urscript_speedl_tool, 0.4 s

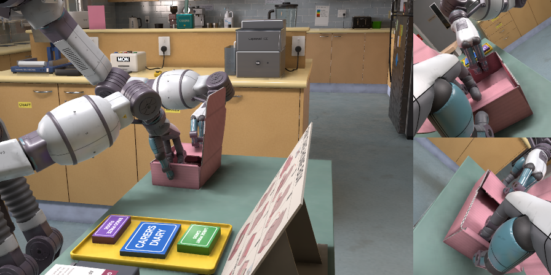R -104 443 1294, 20 98 -8, 34 0 94, 4, tips 20 40 153, 29 63 154, 5 65 153. L -30 437 1472, -9 94 -32, 27 33 90, 11, tips 25 -36 131, 27 -79 131, 9 -54 83. Base. Camera 1269, 0 26 97, 100 2 0

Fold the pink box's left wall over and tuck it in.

speedl(in_tool([0.000, 0.000, 0.000, 0.00, 0.00, 0.00]), a=5) # right
rq_move(255) # right
set_thumb([0.000, 0.000, 0.000]) # right
set_index([0.000, 0.000, 0.000]) # right
set_middle([0.000, 0.000, 0.000]) # right
speedl(in_tool([0.001, 0.010, 0.014, -0.68, -0.03, 0.00]), a=5) # left
rq_move(230) # left
set_thumb([-0.002, -0.003, 0.000]) # left
set_index([-0.001, 0.002, 0.001]) # left
set_middle([0.000, 0.000, 0.024]) # left
set_base([0.000, 0.000, 0.000])
